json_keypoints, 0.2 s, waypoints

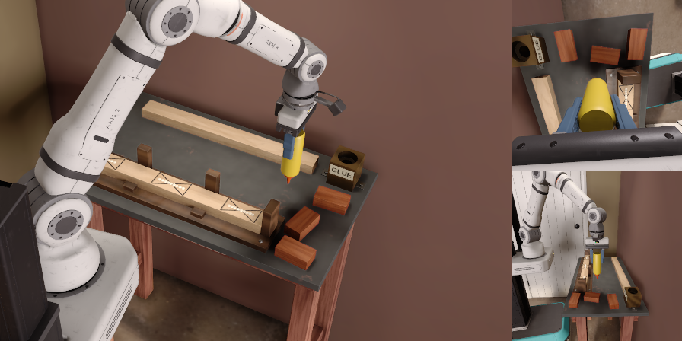R 466 -355 201, 0 0 -100, -98 17 0, 42. Camera -791 -527 1259, 73 14 -67, 25 -96 7
{"arm": {"points": [466.1, -355.3, 321.1, 496.1, -360.7, 201.0, 435.5, -349.9, 201.2]}}

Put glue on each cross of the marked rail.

{"arm": {"points": [511.1, -387.6, 324.9, 539.8, -393.0, 205.0, 483.0, -382.9, 204.8]}}
